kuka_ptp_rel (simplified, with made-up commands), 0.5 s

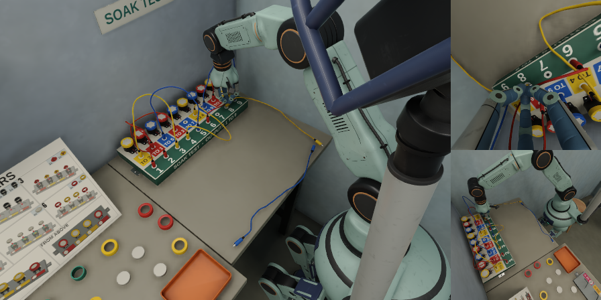R joints 13 30 78 -4 61 -36, 541 -148 86, -1 -10 -100, 90 43 -6, 0, tips 0 -7 149, 1 2 147, -8 3 149. Torso joints 169. Base. Camera -1 489 781, 43 -49 -76, -77 -64 -3

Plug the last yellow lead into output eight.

PTP_REL {A1 2.31, A2 -4.02, A3 3.94, A4 4.71, A5 0.22, A6 -4.59}
SET_thumb({thumb_x 0.0, thumb_y -24.6, thumb_z 14.9})
SET_index({index_x 30.1, index_y 18.2, index_z 23.0})
SET_middle({middle_x -28.9, middle_y 16.4, middle_z 23.8})
